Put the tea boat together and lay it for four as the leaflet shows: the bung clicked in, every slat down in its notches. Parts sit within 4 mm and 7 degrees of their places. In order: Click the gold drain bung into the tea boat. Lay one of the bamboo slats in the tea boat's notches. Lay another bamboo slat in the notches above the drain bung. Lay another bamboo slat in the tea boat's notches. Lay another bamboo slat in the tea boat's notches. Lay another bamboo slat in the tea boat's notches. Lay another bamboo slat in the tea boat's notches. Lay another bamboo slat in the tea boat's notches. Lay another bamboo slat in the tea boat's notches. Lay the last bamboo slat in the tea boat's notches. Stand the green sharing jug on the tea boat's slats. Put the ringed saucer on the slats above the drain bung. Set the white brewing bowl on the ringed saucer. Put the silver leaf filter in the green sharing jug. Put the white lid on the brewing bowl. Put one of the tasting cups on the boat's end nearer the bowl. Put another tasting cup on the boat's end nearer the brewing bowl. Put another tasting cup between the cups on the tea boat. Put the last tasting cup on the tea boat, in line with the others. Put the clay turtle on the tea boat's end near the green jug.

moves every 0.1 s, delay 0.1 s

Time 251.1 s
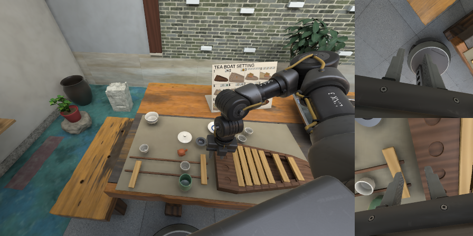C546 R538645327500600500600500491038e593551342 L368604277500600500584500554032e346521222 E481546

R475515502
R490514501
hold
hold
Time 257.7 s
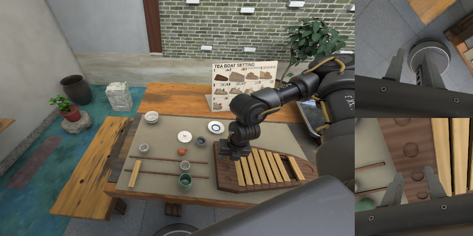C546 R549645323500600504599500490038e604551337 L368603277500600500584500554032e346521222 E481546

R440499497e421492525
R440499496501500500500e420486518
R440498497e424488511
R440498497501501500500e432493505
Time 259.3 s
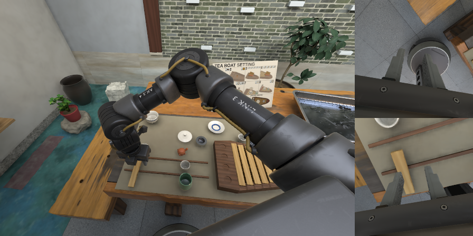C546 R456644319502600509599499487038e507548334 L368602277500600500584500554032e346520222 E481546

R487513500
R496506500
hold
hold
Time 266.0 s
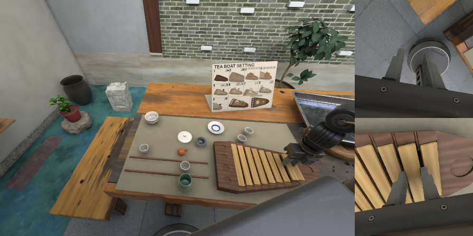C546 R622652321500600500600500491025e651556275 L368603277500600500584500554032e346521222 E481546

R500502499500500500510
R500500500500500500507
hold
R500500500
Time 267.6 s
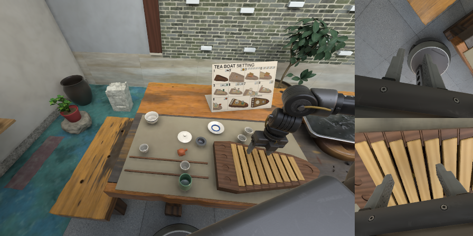C546 R589643331500600501600500492074e639555304 L368603277500600500584500554032e346521222 E481546

R443494501e455483552 Le501500500
R444493497e450482549
R444493493e447486545
R444494489e443485542
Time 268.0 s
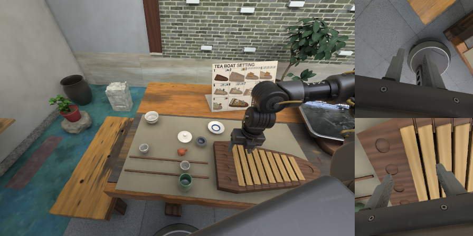C546 R567641331500600501600500492074e622550324 L368603277500600500584500554032e346520222 E481546

R445494487e439485538
R446493483e435488533
R447494479e434491529
R449494476
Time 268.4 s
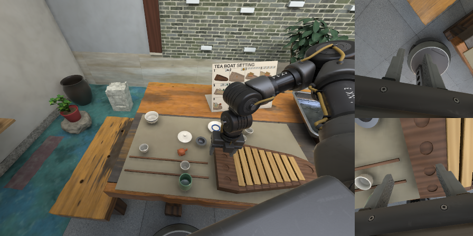C546 R542638325500600501600500492074e598544340 L368603277500600500584500554032e346520222 E481546

R450494474
R452495471e426493512
R453495469499501500500e422483505
R454496467e419482498
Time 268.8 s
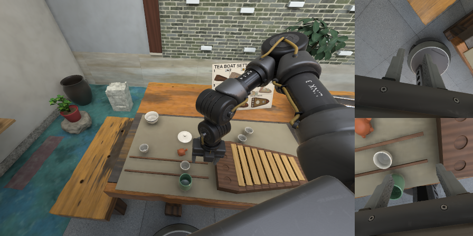C546 R523636315500600501600500492074e570542348 L368603277500600500584500554032e346520222 E482546

R457499467
R467508474
R479514483
R491513493
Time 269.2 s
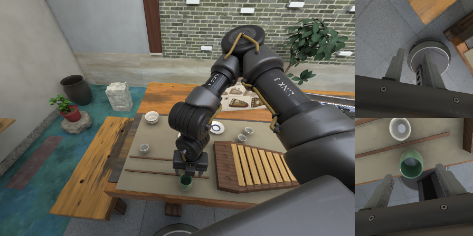C546 R509636304500600500600500491074e542538347 L368603277500600500584500554032e347521222 E481546

hold
hold
hold
hold
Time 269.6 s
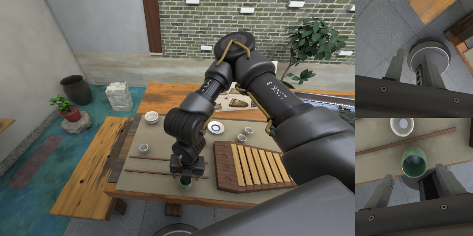C546 R506640302500600500600500491074e537542346 L368603277500600500584500554032e346521222 E481546

R501510500
R501522500
R501531500
R500532501
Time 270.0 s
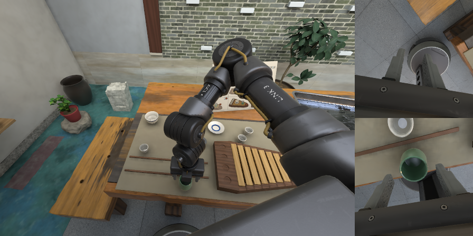C546 R506645302500600500600500491074e537546346 L368603277500600500584500554032e346521222 E482546

R501530501
R501526500
R501517499
R500509500
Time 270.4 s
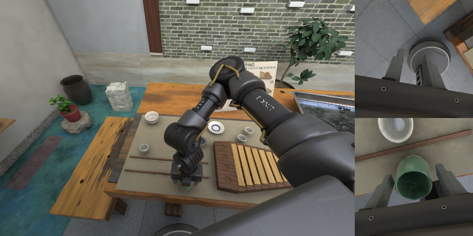C546 R507656302500600500600500491074e538558347 L368603277500600500584500554032e346521222 E482546

R499504500
hold
hold
hold
R501500500500500500476
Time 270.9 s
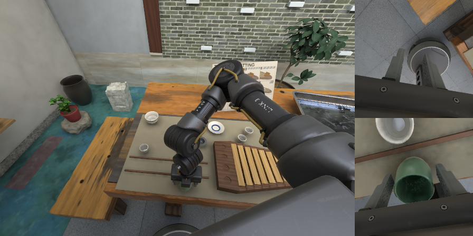C546 R506658302500600500600500491074e538561346 L368603277500600500584500554032e346521222 E481546

hold
hold
hold
hold
hold
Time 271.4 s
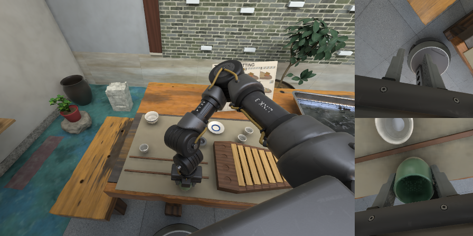C546 R506658302500600500600500491057e538561346 L368603277500600500584500554032e346521222 E481546

R501492501
R503479503
R511467509e514465504
R522464517e533461505
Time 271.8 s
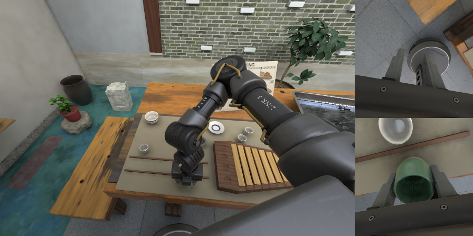C546 R507653303500600500600500491056e539558347 L368603277500600500584500554032e346521222 E481546

R534470526e552467504
R542482532500500500500
R548493534
R550497532
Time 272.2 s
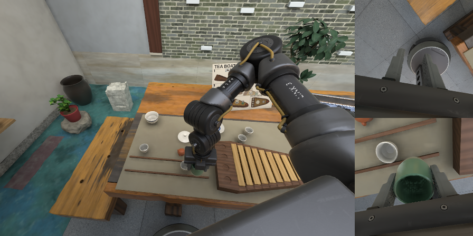C546 R521643314500600500600500491056e557545349 L368603277500600500584500554032e346521222 E482546

R551497529
R552497526e573497480
R555497522e573497474
R556497519e569498469
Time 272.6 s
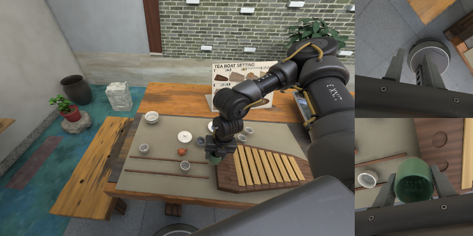C546 R541642325500600500600500491056e588544344 L368603277500600500584500554032e346520222 E482546

R558497515e565500464
R558498511e561502460
R559498505
R559497501
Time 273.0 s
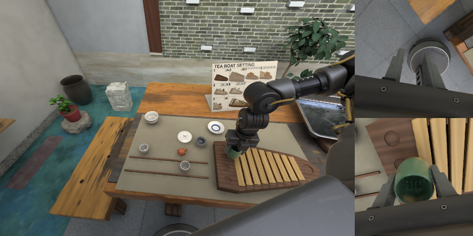C546 R563641330500600500600500491056e614544330 L368603277500600500584500554032e346520222 E481546

R560497496
R560497493
R559498490
R557498487
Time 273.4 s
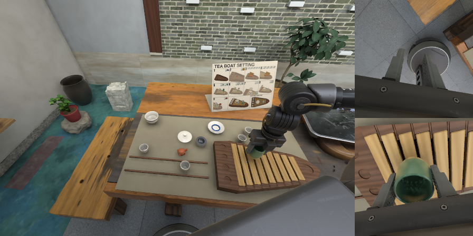C546 R584640329499600500600501491056e636549308 L368603277500600500584500554032e346520222 E482546

R556498484
R556498481e524518439
R551501481e517509447
R542505484e511498461
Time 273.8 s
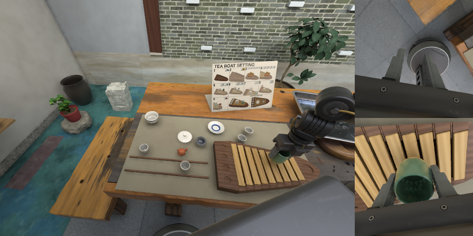C546 R609640322499600500600501491056e648558283 L368603277500600500584500554032e346521222 E482546

R527506490e506495476
R513504496
hold
hold
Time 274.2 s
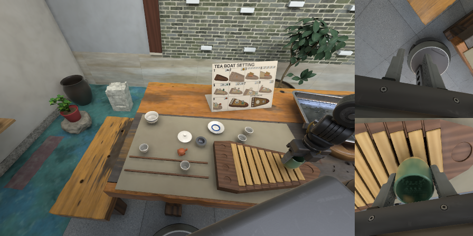C546 R618641319500600500600500491056e651557272 L368603277500600500584500554032e346520222 E481546

hold
R499504500
R499509500
R500511500e500495504
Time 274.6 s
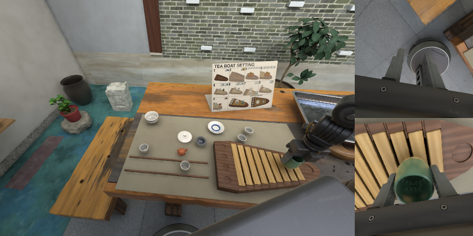C546 R618642319500600500600500491056e651556272 L368603277500600500584500554032e346520222 E481546

R500510500
R500507500
R500505500
R500503500
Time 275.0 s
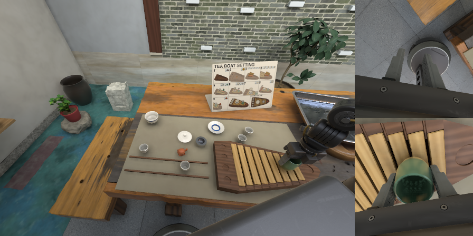C546 R618646319500600500600500491056e651555274 L368603277500600500584500554032e346520222 E481546

R500502500500500500512
hold
hold
hold
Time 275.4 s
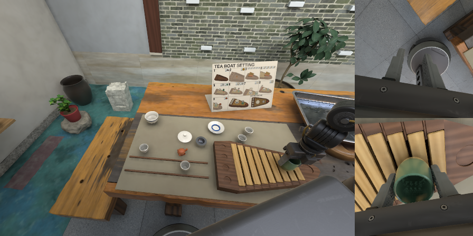C546 R618647319500600500600500491066e651555274 L368603277500600500584500554032e346520222 E481546

R500499502
R501495511
R502490524500500500540
R502485539500500500540
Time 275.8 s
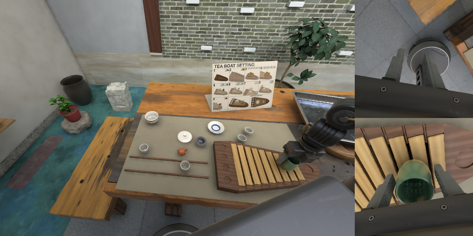C546 R618646322500600500600500491075e651555275 L368603277500600500584500554032e346520222 E481546

R500484547500500500527
R486488546
R470495542
R458501536
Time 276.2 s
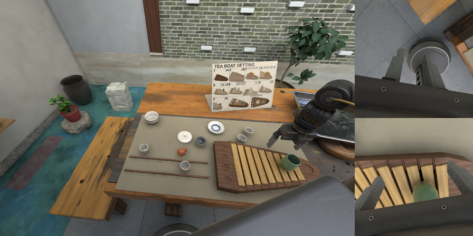C546 R617641337500600500600500491109e647555287 L368603277500600500584500554032e346520222 E482546

R454503534
R453504532
R454504532e469499546
R454504532e466498543
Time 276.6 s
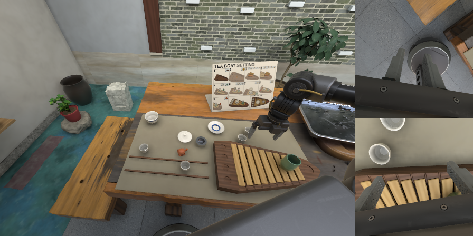C546 R600642351500600500600500491109e637555307 L368603277500600500584500554032e346520222 E482546

R454503533e463493544
R453504532e460496541
R453503532e458497538
R453504532e455498535
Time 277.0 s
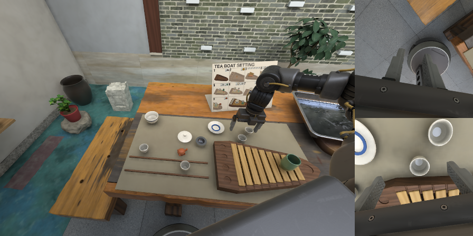C546 R580643365500600500600500491109e622553324 L368603277500600500584500554032e346520222 E481546

R454504532e453495533
R454507532e450498530
R457510530e452504527
R468516523
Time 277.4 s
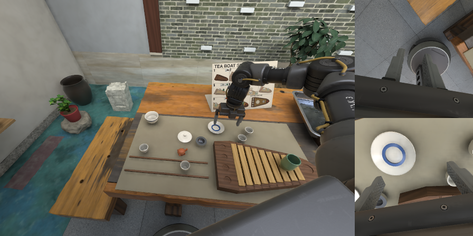C546 R562646377500600500600500491109e604552337 L368603277500600500584500554032e346520222 E481546

R481520514
R493516505
hold
hold
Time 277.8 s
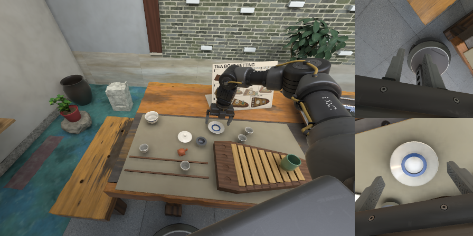C546 R554652382500600500600500491109e592557342 L368603277500600500584500554032e346521222 E482546

hold
hold
hold
R500508500
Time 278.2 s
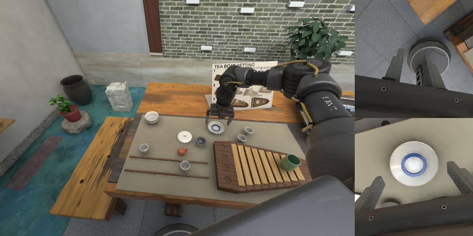C546 R554652382500600500600500491109e593557343 L368603277500600500584500554032e346521222 E482546

R500516500
R500520500
R501519500
R500513500
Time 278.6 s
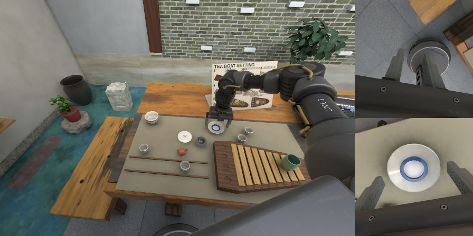C546 R554658382500600500600500491109e591560343 L368603277500600500584500554032e346521222 E481546

R500508500
R500503500
R500502500
hold
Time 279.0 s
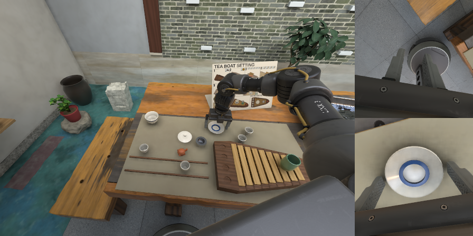C546 R554661382500600500600500491109e590562343 L368603277500600500584500554032e346521222 E481546

R500500500500500500479
hold
hold
hold
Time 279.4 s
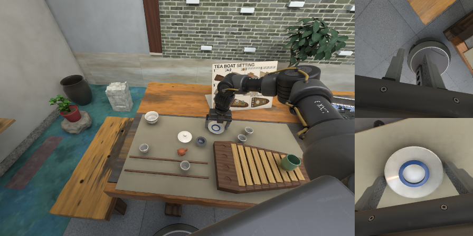C546 R554661382500600500600500491104e590562343 L368603277500600500584500554032e346521222 E481546

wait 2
R500498500
R500489500
R500477500
R500463500
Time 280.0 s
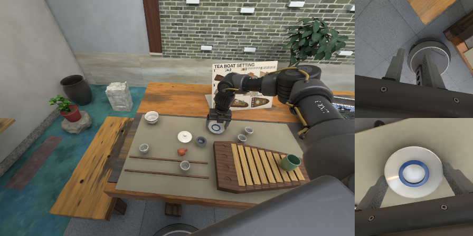C546 R554660382500600500600500491094e591561343 L368603277500600500584500554032e346521222 E481546

R500454499
R500449500e506464498
R500449499e501458498
R500449500e499456497
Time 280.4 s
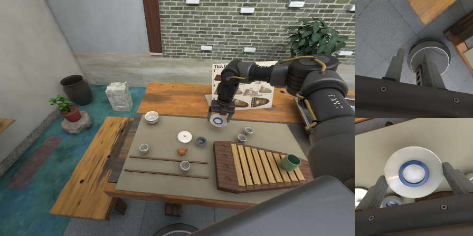C546 R554644382500600501600500491094e594552342 L368603277500600500584500554032e346521222 E482546

R500451499e500461495
R500458500e499468495
R500469500e498475496
R500483500e497485498
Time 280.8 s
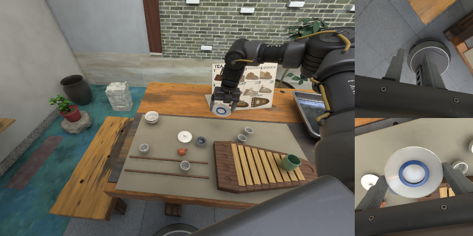C546 R555626382500600500600500491094e595536340 L368603277500600500584500554032e346521222 E482546

hold
hold
hold
hold
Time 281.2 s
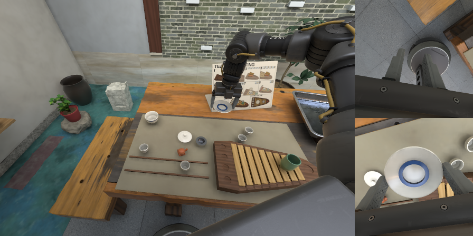C546 R554620382500600500600500491094e594532340 L368603277500600500584500554032e346520222 E481546

B500500498
B500500492
B500500483
B500500473
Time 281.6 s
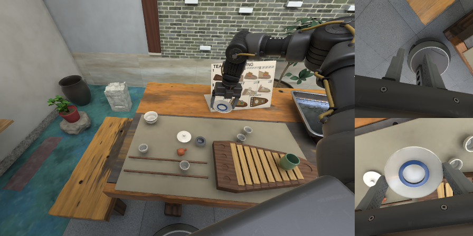C546 R554620382500600500600500491094e593532340 L368603277500600500584500554032e347520221 E482546

R502500500 L502499501 B500500463
B500500454
R502500499 L501500501 B500500447
B500500441
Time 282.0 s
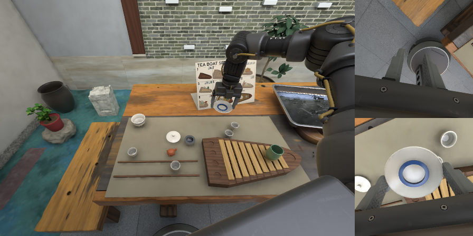C546 R555620382500600500600500491094e592532341 L369603277500600500584500554032e346520219 E482546

L500500500 B500500433
R501500500 B500500428
L501499500 B500500423
R502500500 B500500419
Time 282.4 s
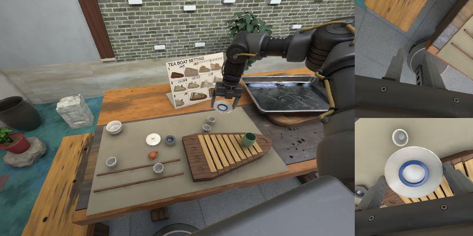C546 R555620382500600500600500491094e591532342 L369603277500600500584500554032e347520218 E482546

B500500417
R501499499500501500500 L500500500 B500500414
B500500413
B500500413
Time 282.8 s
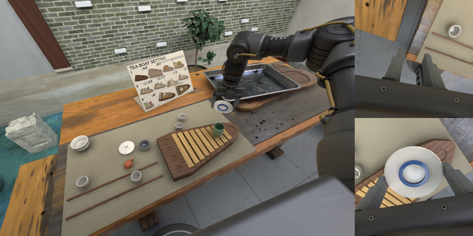C546 R555620382500600500600500490094e591532342 L369603277500600500584500554032e346520217 E481546

B500500416
B500500419
B500500422
B500500427
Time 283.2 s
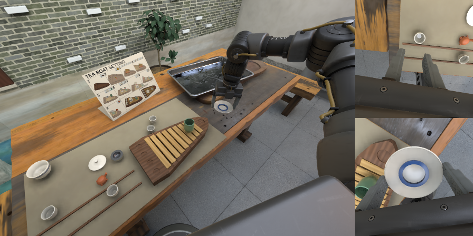C546 R555620382500600500600500490094e591532342 L368603278500600500584500554032e346520218 E481546

R499499500 B500500432
B500500438
B500500447
B500500455
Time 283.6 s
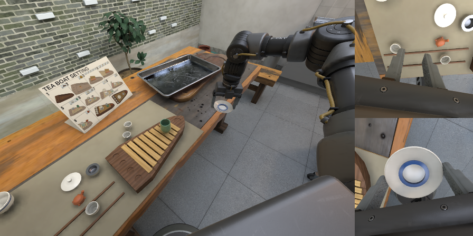C546 R555620382500600500600500490094e594532339 L368603278500600500584500554032e346520222 E481546

R498499499 L499500498 B500500463
B500500471
R499500500500499500500 B500500481
R499500500 L499500499 B500500491
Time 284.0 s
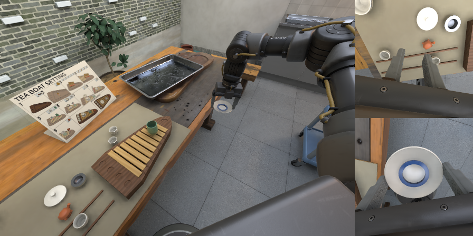C546 R555620382500600500600500490094e593532340 L368603277500600500584500554032e346520221 E481546

hold
R498499500
hold
L500500499
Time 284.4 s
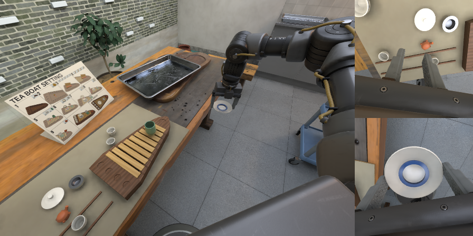C546 R554620382500600500600500491094e594532340 L368603277500600500584500554032e346520222 E481546

hold
hold
hold
E504500
E523500
